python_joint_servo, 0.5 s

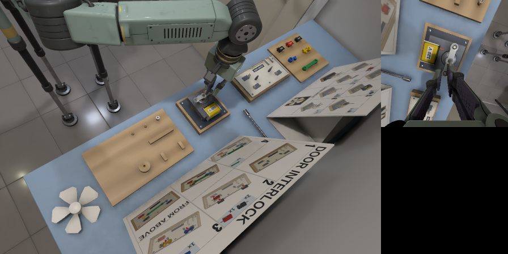R joints -6 112 -95 67 -68 94 134, 690 406 85, 1 0 -100, -87 -49 0, 13. Torso joints 591. Camera 979 96 642, -32 31 -90, 42 89 16
arm.servo_j([-0.113, 1.958, -1.662, 1.170, -1.185, 1.639, 2.337])
arm.gripper.move(0.013)
torso.move(0.591)

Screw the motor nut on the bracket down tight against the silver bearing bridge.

arm.servo_j([-0.123, 1.981, -1.648, 1.138, -1.171, 1.674, 2.305])
arm.gripper.move(0.020)
